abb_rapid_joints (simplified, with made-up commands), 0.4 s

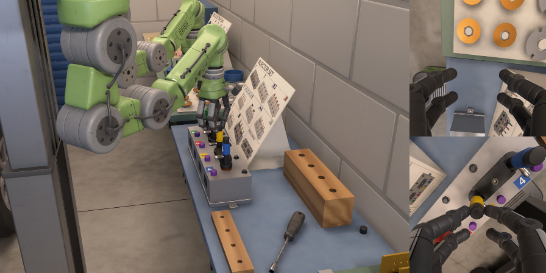R joints -45 -17 91 43 112 157 -68, 372 96 178, 0 0 -100, -71 -71 0, 16, tips 18 -17 147, 18 16 146, -18 19 147, -18 -20 146. L joints 50 7 72 39 106 164 -120, 389 567 198, 0 0 -100, 100 9 0, 55, tips 18 36 147, 18 -36 146, -18 -36 147, -18 37 146. Torso joints 715. Base. Camera 131 -1096 682, 16 90 -41, 98 -18 -2
T_ROB_R: MoveAbsJ [-45.3,-17.3,90.8,42.9,111.6,157.4,-68.0], v10, fine, tool0;
T_ROB_R: g_MoveTo 16.3;
T_ROB_R: Set_thumb [17.8,-16.6,146.7];
T_ROB_R: Set_index [18.4,15.8,146.4];
T_ROB_R: Set_middle [-18.4,19.4,146.6];
T_ROB_R: Set_ring [-18.4,-19.5,146.4];
T_ROB_L: MoveAbsJ [50.3,7.3,72.0,39.0,105.6,164.5,-120.0], v10, fine, tool0;
T_ROB_L: g_MoveTo 55.4;
T_ROB_L: Set_thumb [18.3,35.8,146.8];
T_ROB_L: Set_index [18.4,-35.6,146.5];
T_ROB_L: Set_middle [-18.4,-36.2,146.7];
T_ROB_L: Set_ring [-18.4,36.5,146.5];
Set_torso [714.8];
Set_base [0.0,0.0,0.0];

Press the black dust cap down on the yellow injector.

T_ROB_R: MoveAbsJ [-45.2,-17.3,91.3,42.5,111.4,157.7,-68.3], v10, fine, tool0;
T_ROB_R: g_MoveTo 14.0;
T_ROB_R: Set_thumb [17.5,-14.9,146.5];
T_ROB_R: Set_index [18.4,15.0,146.3];
T_ROB_R: Set_middle [-18.4,19.7,146.7];
T_ROB_R: Set_ring [-18.4,-19.9,146.5];
T_ROB_L: MoveAbsJ [50.3,7.3,72.1,39.0,105.5,164.5,-120.0], v10, fine, tool0;
T_ROB_L: g_MoveTo 55.2;
T_ROB_L: Set_thumb [18.3,35.8,146.0];
T_ROB_L: Set_index [18.4,-35.7,146.4];
T_ROB_L: Set_middle [-18.4,-35.9,146.7];
T_ROB_L: Set_ring [-18.4,36.2,146.7];
